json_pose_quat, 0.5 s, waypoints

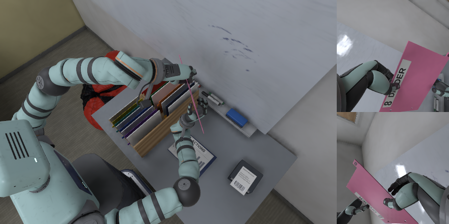R 580 -162 1241, -11 20 97, 83 -51 20, 18, tips 13 24 104, 18 54 106, 4 54 105. L 565 -135 1371, 42 5 -91, -76 56 -32, 0, tips 12 -34 104, 16 -43 105, 3 -43 105. Base. Camera 308 -381 1872, 26 37 -89, 73 -68 -8
{"right": {"position": [0.580, -0.162, 1.241], "rotation": [0.479, -0.001, -0.114, -0.870], "gripper": 0.018, "thumb": [0.013, 0.024, 0.104], "index": [0.018, 0.054, 0.106], "middle": [0.004, 0.054, 0.105]}, "left": {"position": [0.565, -0.135, 1.371], "rotation": [0.202, -0.462, 0.860, -0.077], "gripper": 0.000, "thumb": [0.012, -0.034, 0.104], "index": [0.016, -0.043, 0.105], "middle": [0.003, -0.043, 0.105]}, "base": [0.000, 0.000, 0.000]}

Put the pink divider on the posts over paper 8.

{"right": {"position": [0.580, -0.162, 1.245], "rotation": [0.480, -0.001, -0.114, -0.870], "gripper": 0.001, "thumb": [0.013, 0.032, 0.104], "index": [0.018, 0.043, 0.106], "middle": [0.004, 0.045, 0.105]}, "left": {"position": [0.565, -0.136, 1.371], "rotation": [0.201, -0.459, 0.862, -0.079], "thumb": [0.012, -0.049, 0.097], "index": [0.016, -0.034, 0.100], "middle": [0.003, -0.038, 0.102]}}
